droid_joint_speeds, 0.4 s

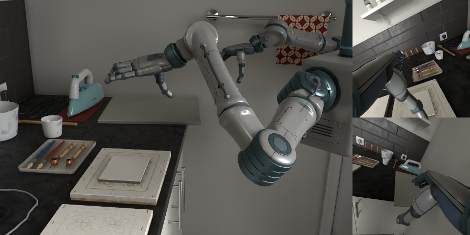R joints 93 52 106 129 45 73 -131, 475 18 1102, 14 39 -91, 91 32 27, 93, tips 15 -10 122, 21 103 119, 4 105 123, -13 105 119, -28 102 98. L joints 125 116 92 136 29 103 -149, 406 460 1136, 40 0 -92, -64 -71 -28, 93, tips 14 37 105, 21 -131 99, 4 -132 103, -13 -132 99, -32 -124 77. Torso joints 788. Camera -422 1135 1422, 68 -66 -32, -70 -71 1

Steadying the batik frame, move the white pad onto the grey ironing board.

[-0.81, -0.41, 0.10, -0.04, -0.77, -0.37, -0.10, 0.00, 0.000, 0.000, 0.000, 0.000, 0.000, 0.000, 0.000, 0.000, 0.000, 0.000, 0.000, 0.000, 0.000, 0.000, 0.000, 0.00, 0.00, 0.01, 0.00, 0.00, 0.01, 0.00, 0.00, 0.000, 0.000, 0.000, 0.000, 0.000, 0.000, 0.000, 0.000, 0.000, 0.000, 0.000, 0.000, 0.000, 0.000, 0.000, -0.002]
